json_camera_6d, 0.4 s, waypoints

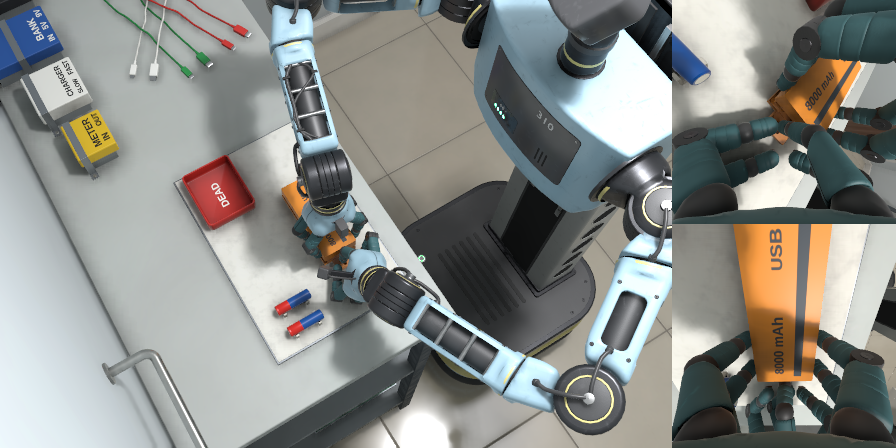R -10 18 1403, 2 42 91, 86 -47 19, 56, tips 19 -36 130, 19 37 131, -19 37 131, -19 -36 131. L 16 63 1401, -34 -23 91, 23 -96 -16, 0, tips 1 0 133, 19 -13 106, -19 -12 106, -19 12 105. Base. Camera 1340, -1 -39 -92
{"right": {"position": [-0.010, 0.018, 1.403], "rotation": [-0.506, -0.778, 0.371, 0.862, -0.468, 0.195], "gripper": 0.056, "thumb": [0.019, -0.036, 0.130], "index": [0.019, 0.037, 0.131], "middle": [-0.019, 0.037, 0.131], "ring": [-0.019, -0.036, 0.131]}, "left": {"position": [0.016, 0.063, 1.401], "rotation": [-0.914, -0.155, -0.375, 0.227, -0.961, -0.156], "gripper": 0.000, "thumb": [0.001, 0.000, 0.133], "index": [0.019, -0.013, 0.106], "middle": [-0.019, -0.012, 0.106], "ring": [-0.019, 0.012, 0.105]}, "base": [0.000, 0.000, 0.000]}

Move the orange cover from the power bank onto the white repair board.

{"right": {"position": [-0.011, 0.017, 1.400], "rotation": [-0.506, -0.777, 0.374, 0.862, -0.469, 0.194], "gripper": 0.042, "thumb": [0.019, 0.006, 0.112], "index": [0.019, -0.023, 0.094], "middle": [-0.019, -0.024, 0.094], "ring": [-0.019, 0.023, 0.096]}, "left": {"position": [0.017, 0.066, 1.409], "rotation": [-0.918, -0.156, -0.366, 0.223, -0.963, -0.150], "gripper": 0.000, "thumb": [0.001, -0.007, 0.130], "index": [0.019, -0.013, 0.106], "middle": [-0.019, -0.012, 0.105], "ring": [-0.019, 0.012, 0.106]}, "base": [0.000, 0.000, 0.000]}
